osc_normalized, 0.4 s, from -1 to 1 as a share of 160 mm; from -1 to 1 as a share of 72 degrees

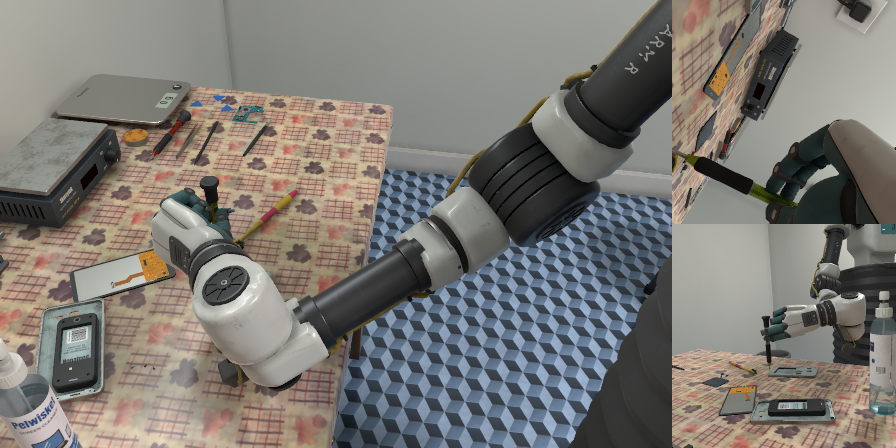R 307 -573 120, -71 -67 -22, 69 -73 1, 4, tips 14 37 124, 24 56 125, 6 57 125, -10 37 58, -21 40 53. Camera 508 -36 577, -45 -62 -65, -82 58 1

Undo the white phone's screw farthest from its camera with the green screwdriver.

[-0.028, 0.005, 0.008, -0.002, -0.005, 0.529, 1.00, 0.000, 0.000, 0.000, 0.000, 0.000, 0.000, 0.000, 0.000, 0.000, 0.000, 0.000, 0.000, 0.000, 0.000, 0.000]
